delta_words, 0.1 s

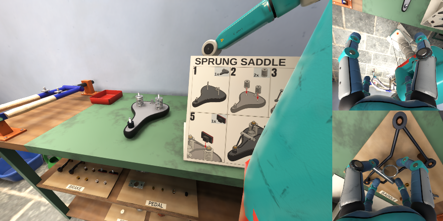R 199 209 551, 0 100 0, 99 0 -17, 52, tips 0 -33 123, 33 0 123, 0 33 123, -33 0 123. L -252 -246 142, 0 100 0, 66 0 75, 126, tips 0 73 123, 73 0 123, 0 -73 123, -73 0 123. Base. Head -49 29. Camera 279, 0 48 88, 100 0 0

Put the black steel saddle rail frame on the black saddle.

R down 7 away 1 tipaway 0 open 1t500500500i500500500m500500500r500500500 L right 0 B500500500
